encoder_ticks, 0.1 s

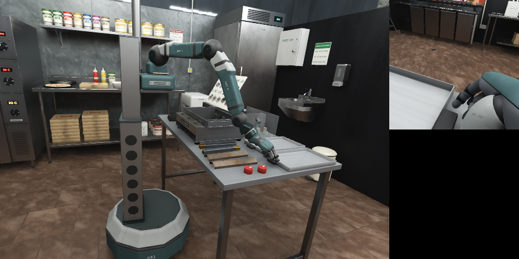R joints 47 79 78 -25 48, 549 -478 813, 55 6 -83, 11 -99 0, 42, tips 15 8 125, 15 86 126, 6 44 75. Torso joints 774. Base. Camera -50 -1265 1205, 25 92 -29, 97 -25 6
2586,2943,2932,1769,2597,42,15,8,125,15,86,126,6,44,75,774,0,0,2048

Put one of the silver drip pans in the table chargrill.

2586,2960,2917,1765,2597,42,15,8,125,15,86,126,6,44,75,774,0,0,2048
